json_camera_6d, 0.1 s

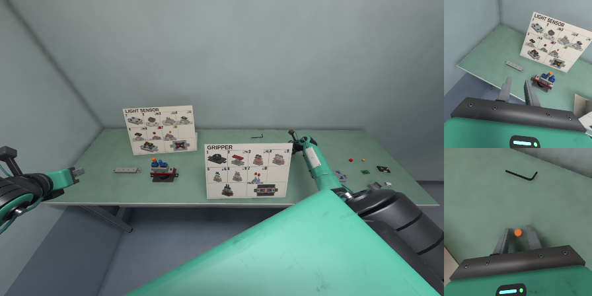R 378 12 1004, -49 17 86, 69 -53 50, 36. L -487 82 485, -24 -9 97, 95 -23 21, 28. Base. Head -24 47. Camera 1626, 0 -68 -73
{"right": {"position": [0.378, 0.012, 1.004], "rotation": [-0.536, -0.833, -0.137, 0.689, -0.526, 0.499], "gripper": 0.036}, "left": {"position": [-0.487, 0.082, 0.485], "rotation": [-0.206, -0.969, -0.137, 0.949, -0.232, 0.214], "gripper": 0.028}, "base": [0.000, 0.000, 0.000], "head": [-0.427, 0.823]}

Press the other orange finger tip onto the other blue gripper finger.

{"right": {"position": [0.377, 0.013, 1.006], "rotation": [-0.536, -0.833, -0.137, 0.690, -0.526, 0.498], "gripper": 0.036}, "left": {"position": [-0.487, 0.083, 0.485], "rotation": [-0.207, -0.969, -0.138, 0.949, -0.233, 0.213], "gripper": 0.028}, "base": [0.000, 0.000, 0.000], "head": [-0.427, 0.822]}
